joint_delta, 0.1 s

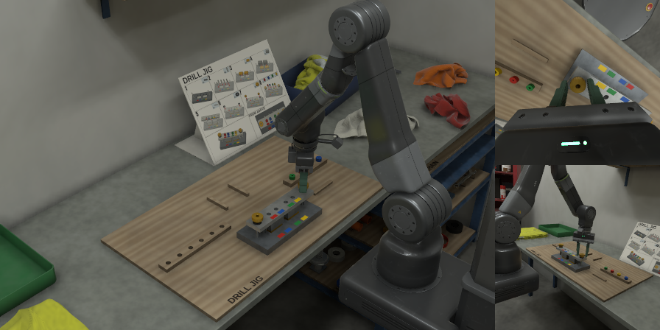R joints 3 35 106 0 39 139, 448 -85 105, 0 0 -100, -61 79 0, 38. Torso joints 481. Base. Camera -459 1136 1163, 56 -62 -55, -74 -68 0

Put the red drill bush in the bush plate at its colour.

R501486496500518499506 B500500500
